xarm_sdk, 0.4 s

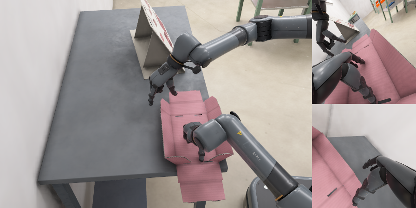R 703 -87 83, -1 0 -100, 90 45 -1, 60, tips 17 -6 123, 28 97 125, 6 44 75, -13 40 67. L 571 76 15, 2 -2 -100, -34 94 -2, 68, tips 16 12 122, 29 -101 125, 6 -44 69, -13 -40 61. Base. Camera 628 674 845, 9 -68 -72, -99 -10 -3
right.set_servo_cartesian([703.4, -87.2, 82.7, -179.5, 0.0, 116.5])
right.set_gripper_position(533)
right.move_thumb(16.7, -6.4, 122.8)
right.move_index(28.1, 96.8, 125.1)
right.move_middle(5.6, 43.7, 75.0)
right.move_ring(-13.1, 40.4, 66.6)
left.set_servo_cartesian([570.6, 75.9, 14.5, -178.7, 0.5, -160.3])
left.set_gripper_position(600)
left.move_thumb(16.2, 11.9, 121.6)
left.move_index(28.5, -101.0, 125.1)
left.move_middle(5.6, -43.8, 69.0)
left.move_ring(-13.2, -40.4, 61.1)
base.move(0.0, 0.0, 0.0)

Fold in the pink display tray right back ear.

right.set_servo_cartesian([695.1, -120.2, 13.9, -179.7, 0.5, 108.6])
right.set_gripper_position(370)
right.move_thumb(16.8, 2.7, 123.5)
right.move_index(26.4, 77.2, 108.7)
right.move_middle(5.6, 43.7, 74.4)
right.move_ring(-13.1, 40.4, 66.7)
left.set_servo_cartesian([570.0, 78.4, 1.3, -178.8, 0.0, -160.3])
left.set_gripper_position(475)
left.move_thumb(17.2, 8.7, 122.7)
left.move_index(28.6, -102.1, 125.1)
left.move_middle(5.6, -43.8, 69.4)
left.move_ring(-13.3, -40.7, 62.4)
